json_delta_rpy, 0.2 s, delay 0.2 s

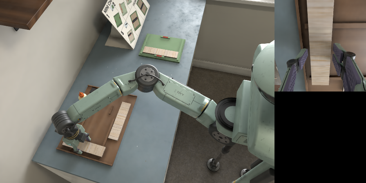R 814 185 40, 0 0 -100, -1 -100 0, 57. Base. Camera 383 414 1031, 23 -49 -84, -95 -30 -8

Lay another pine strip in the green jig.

{"arm": {"position": {"x": -0.1, "y": 0.0, "z": -0.3}, "grip": 0.36}}
